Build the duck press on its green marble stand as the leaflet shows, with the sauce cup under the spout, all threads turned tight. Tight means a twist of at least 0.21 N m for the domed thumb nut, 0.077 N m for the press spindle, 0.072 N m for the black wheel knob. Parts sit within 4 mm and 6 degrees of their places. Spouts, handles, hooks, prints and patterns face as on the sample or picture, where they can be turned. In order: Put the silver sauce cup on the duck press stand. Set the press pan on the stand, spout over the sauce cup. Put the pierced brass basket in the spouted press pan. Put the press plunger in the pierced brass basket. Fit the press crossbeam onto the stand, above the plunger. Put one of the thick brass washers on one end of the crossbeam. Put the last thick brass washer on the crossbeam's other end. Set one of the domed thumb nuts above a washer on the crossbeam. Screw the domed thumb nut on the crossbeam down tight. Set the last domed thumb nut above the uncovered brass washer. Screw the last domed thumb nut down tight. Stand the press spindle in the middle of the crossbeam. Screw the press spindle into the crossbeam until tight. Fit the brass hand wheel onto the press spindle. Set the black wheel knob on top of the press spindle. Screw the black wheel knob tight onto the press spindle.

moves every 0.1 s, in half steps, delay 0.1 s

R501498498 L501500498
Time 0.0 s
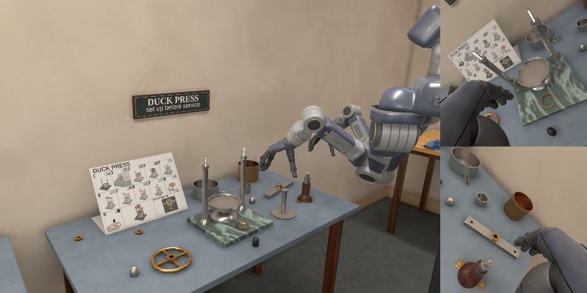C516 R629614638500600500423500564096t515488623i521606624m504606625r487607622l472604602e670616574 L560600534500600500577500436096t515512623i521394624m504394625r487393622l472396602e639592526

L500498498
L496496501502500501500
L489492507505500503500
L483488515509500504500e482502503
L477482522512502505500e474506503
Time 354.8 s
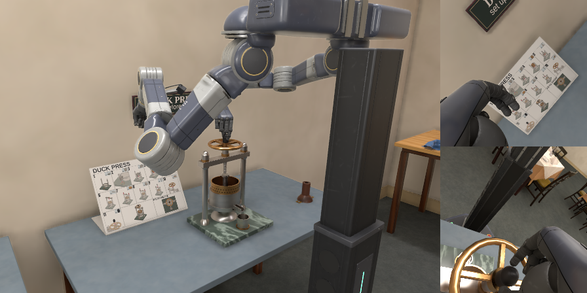C516 R512583588500600501535500406019t515523624i515570626m507544574r490540566l479539560e570524587 L446570531500600501537501407054t515488624i524418625m506419625r490460566l479461559e471555440

R504500499498502500500
R504500499498506500500t500504500i500494500
R504498499500512500500t500503500i500494500
R504500499500534502500t501510497i501491497m500500499
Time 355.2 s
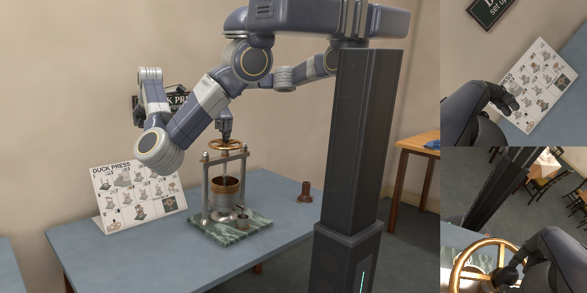C516 R512583588500600500532500405013t515526625i515565626m507544574r490540566l479539560e570524587 L446570531500600501537501407054t515488624i524418625m506419625r490460566l479461559e471555440

R504500499500570502500t502525492i504476491m500500497r500501498l500500498e568522522
R504498501500596500500t504538483i507465482r500500497
R506498500498604500500t505541481i508462479m500500497l501500497
R506498499498606500500i508461479m500500497r500500497e608542501
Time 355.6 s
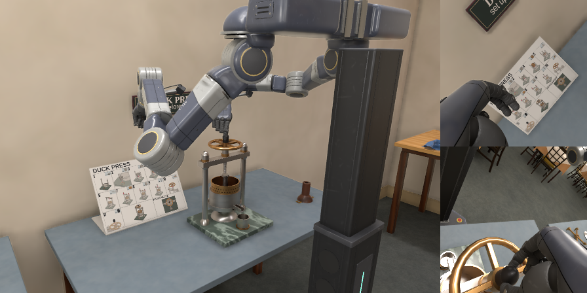C516 R512583588500600500486501401010t515528624i515563625m507544572r490541564l479539558e584529591 L446570531500600501537501407054t515488624i524418625m506419625r490460566l479461559e471555440

R504496499500606500500m500500497r500500497l501501497
R503496497500606500500m500500497r500500497
R505498497500606502500i508461478m500500497r500500497l500500498
R505498497500602502500m500500497r500500497l500500498e556546467
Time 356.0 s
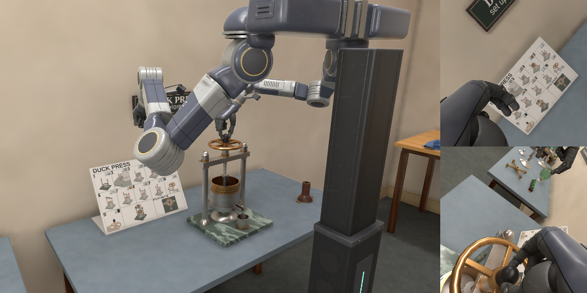C516 R512583588500600500413500450009t514530624i515564625m507544568r491540560l479540555e606538590 L446570531500600501537501407054t515488624i524418625m506419625r490460566l479461559e471555440

R503496497500596500500
R503496497500594500500i508460478m500500497r499501498l500501498
R503496495500594500500
R503496495502596500500
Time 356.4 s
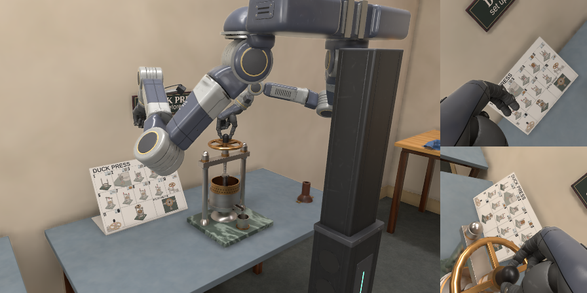C516 R512583588500600499401500513009t514530624i515564625m507544565r490540558l479540553e615547584 L446570531500600501537501407054t515488624i524418625m506419625r490460566l479461559e471555440

R501496498501600498500m500501498r500501499l500501499
R501496498500600498500
R501496498502590500500
R503496497502576500500r500502499e430500493
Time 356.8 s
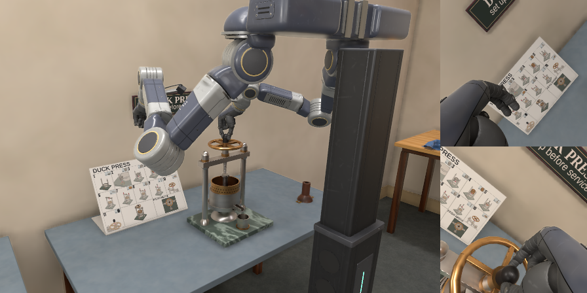C516 R512583588499600499443501582010t514530624i515564625m507545562r490541557l478541551e605555578 L446569531500600501537501407054t515488624i524418625m506419625r490460566l479461559e471555440

R503496497501566498500e435486504
R503496497501560498500
R503496497501550498500
R506496499500536498500t512539481
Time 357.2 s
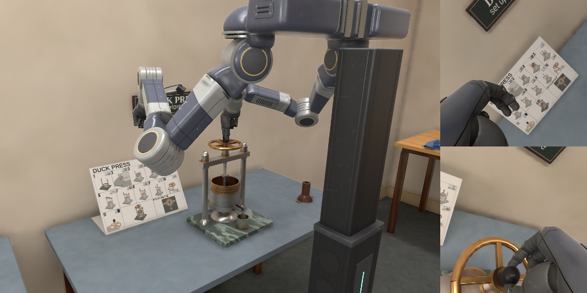C516 R512583588499600500487500599009t509530623i516564626m507545562r490543556l478541551e591555576 L446570531500600501537501407054t515488624i524418625m506419625r490460566l479461559e471555440

R506496499500520500500 L505498497500500500500
Rt516539481
hold
L504498499
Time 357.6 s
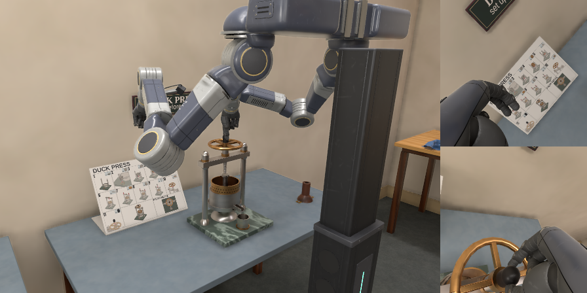C516 R512583588499600500500500600009t508530623i517564625m507545562r490543556l478541551e587555575 L446570531500600500537501407054t515488624i524418625m506419625r490460566l479461559e471555439

Rt513530488i504469486
R505496497500500498500t505511498i501489497
R505496497500498498500t500499500i500501500
Rt500498500i500502500
R503498497500496498500t500497500i499503500
R504498499500492500500t500496500i500503500
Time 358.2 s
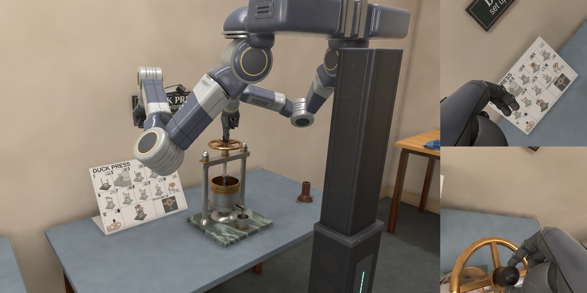C516 R512583588499600500499500600012t507528624i517566626m507545562r490543556l478541551e587555575 L446570531500600500537501407054t515488624i524418625m506419625r490460566l479461559e471555440

R504498499500484500500t504494500i499505499m500499505r500498504l500500503e515496509
R504500499500458500500t506496500i499504499m500498507l500499503
R502500501500430500500i499501500m499499508r500498507l501498506e566498516
R504498501500418500500t504500500i499499500m499500506r500500504
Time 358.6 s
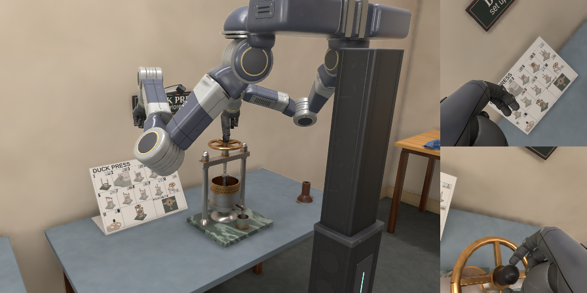C516 R512583587500600500488500599018t509524624i517571625m507544565r490542558l478541552e591555576 L446570531500600501537501407054t515488624i524418625m506419625r490460566l479461559e471555440

R504498499500416502500t502500501m500500505r500500504l500500503e576490514
R503498497500416502500m500500502l500500502
R504498499500416502500m500500502r500500502l500500502
R502498500500416502500e549464522
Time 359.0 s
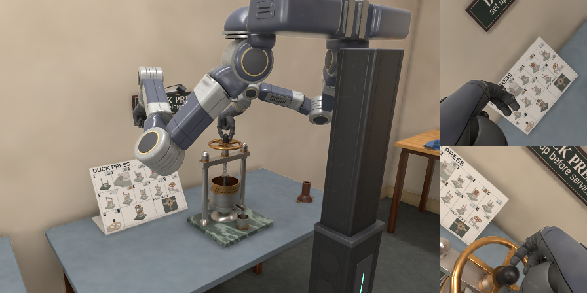C516 R512583588500600500427500568019t514523624i515571625m506543573r490541564l478540558e607553580 L446570531500600501537501407054t515488624i524418625m506419625r490460566l479461559e471555440

R500498500500418500500r500499501
R502498500500432500500r500499501
R502498500500450502500
R502498500499472502500
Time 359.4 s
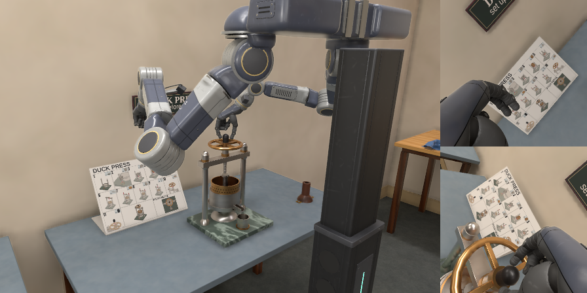C516 R512583588500600500401500516019t514523625i515571625m506543574r490540565l478539559e615545585 L446570531500600500537501407054t515488624i524418625m506419625r490460566l479461559e471555440

hold
hold
hold
L502498500
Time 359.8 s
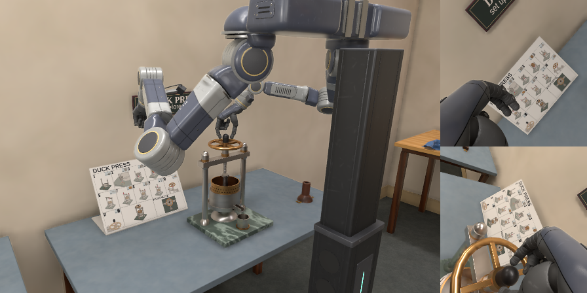C516 R512583588499600500400499503019t514523625i515571625m506543574r490540566l479539559e615544585 L446570531500600501537501407054t515488624i524418625m506419625r490460566l479461559e471555440

hold
Rt501506500i500496500
R502500500501502498500
R501500498501506498500t501506500i500496500
R501500498502510500500t500505500i500496500
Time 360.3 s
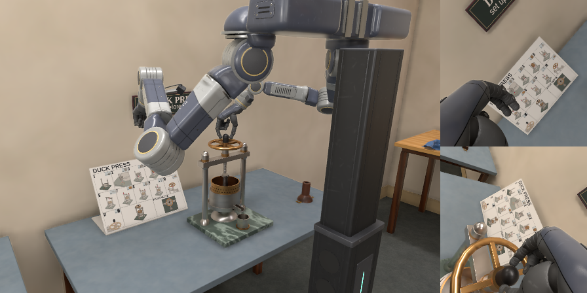C516 R512583588499600500400499504015t515526625i515569625m506543574r490540566l479539559e615544586 L446570531500600500537501407054t515488624i524418625m506419625r490460566l479461559e471555440

R501500498500524500500t500500499i500496500
R502500500500542500500t501508498i501494499
R502500500500552500500t503523492i503479493m500500498r500501498l500500498e487516491
R501500498500556500500t506537484i506466484m500500497r500500497
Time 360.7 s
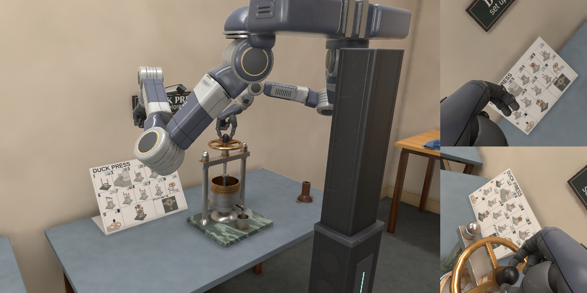C516 R512583588500600500403500523012t514528624i516566626m506543574r490540566l479539559e614546584 L446569531500600500537501407054t515488624i524418625m506419625r490460566l479461559e471555440

R502498500500558500500t508541480i506462480m500500497l501500497
R502498500500558500500t510540480m500500497r500500497
R502498501502558500500t513540481m500500497r500500497l501501498
R504496501502558500500t515540481m500500497r500500497l501501498e453508495
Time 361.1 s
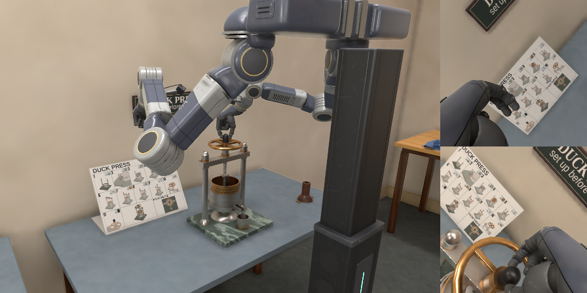C516 R512583587500600500421501561008t507531623i517564625m506544571r490540563l479539556e609551581 L446570531500600501537501407054t515488624i524418625m506419625r490460566l479461559e471555440

R505496503502550500500t518540480m500500497r500500497l500500498
R507496502500534500500t521539480m500500497l500500498
R506498499500490500500t523539480i504466482m500500497r500501497l500500498
Rt525539480m500500497l500501498
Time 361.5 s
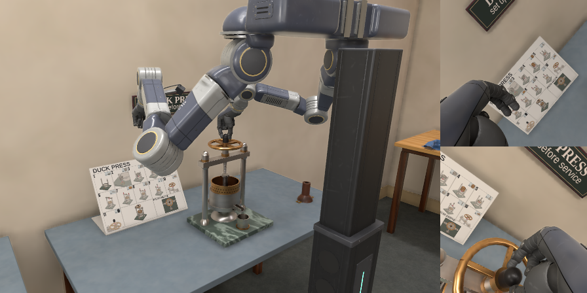C516 R511583587500600500447500585005t501532622i519562624m506544567r491540559l479540554e601553579 L446570531500600501537500407054t515488624i524418625m506419625r490460566l479461559e471555440

hold
Rt525540479m500501498r499501499l500501499
hold
Rt518528490i502475489
